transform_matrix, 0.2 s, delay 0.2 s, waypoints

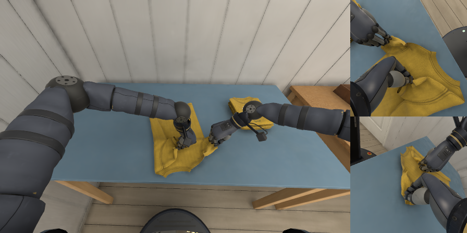R 446 -198 25, 0 0 -100, -18 98 0, 0, tips 14 41 125, 18 54 126, 3 52 125, -12 47 122, -28 49 110. L 425 -21 31, -7 46 -88, -14 87 47, 0, tips 12 -41 126, 17 -49 125, 3 -51 127, -13 -47 122, -28 -49 109. Base. Head 0 48. Camera 129 0 573, 67 0 -74, 0 -100 0
right matrix: -0.984 -0.175 0.002 0.446 -0.175 0.984 -0.002 -0.198 -0.001 -0.002 -1.000 0.025; gripper: 0.000; thumb: 0.014 0.041 0.125; index: 0.018 0.054 0.126; middle: 0.003 0.052 0.125; ring: -0.012 0.047 0.122; little: -0.028 0.049 0.110
left matrix: -0.988 -0.141 -0.070 0.425 -0.157 0.873 0.461 -0.021 -0.004 0.467 -0.884 0.031; gripper: 0.000; thumb: 0.012 -0.041 0.126; index: 0.017 -0.049 0.125; middle: 0.003 -0.051 0.127; ring: -0.013 -0.047 0.122; little: -0.028 -0.049 0.109
base: 0.000 0.000 0.000
head: 0.000 0.838

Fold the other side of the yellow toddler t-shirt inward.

right matrix: -0.984 -0.176 0.002 0.446 -0.176 0.984 -0.002 -0.198 -0.001 -0.002 -1.000 0.025; thumb: 0.018 0.067 0.115; index: 0.019 0.038 0.120; middle: 0.004 0.046 0.123
left matrix: -0.988 -0.141 -0.070 0.427 -0.157 0.879 0.451 -0.034 -0.002 0.456 -0.890 0.028; thumb: 0.017 -0.068 0.115; index: 0.020 -0.035 0.119; middle: 0.005 -0.042 0.122; ring: -0.013 -0.048 0.122
head: -0.003 0.820
